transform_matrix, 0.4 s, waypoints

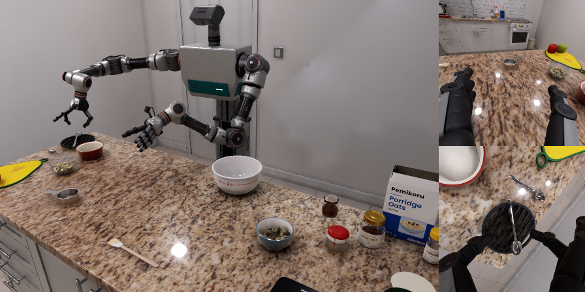R 593 -529 121, 25 -16 -95, 63 -73 29, 60, tips 0 -40 136, 23 102 129, 0 38 138, -23 102 129. L 686 -9 172, 88 -32 -34, -34 -94 0, 126, tips 0 75 145, 23 -74 147, 0 -74 147, -23 -74 147. Base. Camera 1568 999 692, -77 -50 -40, -53 84 -3
right matrix: 0.739 0.625 0.249 0.593 0.668 -0.726 -0.161 -0.529 0.080 0.286 -0.955 0.121; gripper: 0.060; thumb: 0.000 -0.040 0.136; index: 0.023 0.102 0.129; middle: 0.000 0.038 0.138; ring: -0.023 0.102 0.129
left matrix: 0.324 -0.342 0.882 0.686 -0.119 -0.940 -0.320 -0.009 0.939 -0.002 -0.345 0.172; gripper: 0.126; thumb: 0.000 0.075 0.145; index: 0.023 -0.074 0.147; middle: 0.000 -0.074 0.147; ring: -0.023 -0.074 0.147
base: 0.000 0.000 0.000

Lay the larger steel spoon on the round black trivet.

right matrix: 0.728 0.615 0.305 0.587 0.675 -0.721 -0.158 -0.526 0.122 0.321 -0.939 0.126; gripper: 0.059; index: 0.023 0.103 0.129
left matrix: 0.324 -0.341 0.882 0.687 -0.119 -0.940 -0.319 -0.009 0.938 -0.002 -0.346 0.172; thumb: 0.000 0.076 0.145; middle: 0.000 -0.074 0.146; ring: -0.023 -0.074 0.146
